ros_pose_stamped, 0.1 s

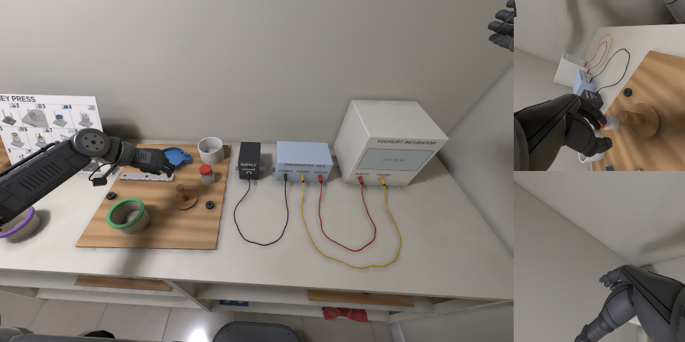R 518 -312 1444, 96 29 0, 28 -90 -33, 81, tips 13 -10 103, 18 89 104, 3 90 105, -11 90 102, -24 88 86. L 525 317 1017, 37 3 -93, -10 99 -1, 20, tips 12 -23 105, 20 -56 105, 5 -56 105, -8 -34 56, -18 -33 50. Base. Camera 131 3 1494, 66 4 -75, 5 -100 0
right_pose: {position: {x: 0.5180, y: -0.3117, z: 1.4439}, orientation: {x: -0.705, y: 0.013, z: -0.674, w: 0.220}}
right_gripper: {position: 0.0806}
right_thumb: {thumb_x: 0.0125, thumb_y: -0.0104, thumb_z: 0.1033}
right_index: {index_x: 0.0178, index_y: 0.0890, index_z: 0.1043}
right_middle: {middle_x: 0.0033, middle_y: 0.0896, middle_z: 0.1053}
right_ring: {ring_x: -0.0106, ring_y: 0.0899, ring_z: 0.1022}
right_little: {little_x: -0.0236, little_y: 0.0879, little_z: 0.0858}
left_pose: {position: {x: 0.5249, y: 0.3169, z: 1.0166}, orientation: {x: -0.053, y: 0.981, z: 0.004, w: 0.187}}
left_gripper: {position: 0.0198}
left_thumb: {thumb_x: 0.0122, thumb_y: -0.0233, thumb_z: 0.1048}
left_index: {index_x: 0.0198, index_y: -0.0555, index_z: 0.1051}
left_middle: {middle_x: 0.0053, middle_y: -0.0559, middle_z: 0.1054}
left_ring: {ring_x: -0.0082, ring_y: -0.0338, ring_z: 0.0555}
left_little: {little_x: -0.0181, little_y: -0.0330, little_z: 0.0504}
base: {forward: 0.0000, left: 0.0000, turn_left: 0.000}

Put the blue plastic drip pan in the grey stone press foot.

right_pose: {position: {x: 0.5183, y: -0.3093, z: 1.4443}, orientation: {x: -0.705, y: 0.013, z: -0.674, w: 0.219}}
left_pose: {position: {x: 0.5301, y: 0.3195, z: 1.0145}, orientation: {x: -0.089, y: 0.978, z: 0.001, w: 0.190}}
left_gripper: {position: 0.0195}
left_thumb: {thumb_x: 0.0126, thumb_y: -0.0227, thumb_z: 0.1044}
left_index: {index_x: 0.0198, index_y: -0.0556, index_z: 0.1051}
left_middle: {middle_x: 0.0053, middle_y: -0.0561, middle_z: 0.1055}
left_ring: {ring_x: -0.0082, ring_y: -0.0338, ring_z: 0.0556}
left_little: {little_x: -0.0180, little_y: -0.0330, little_z: 0.0505}
base: {forward: 0.0000, left: 0.0002, turn_left: 0.000}
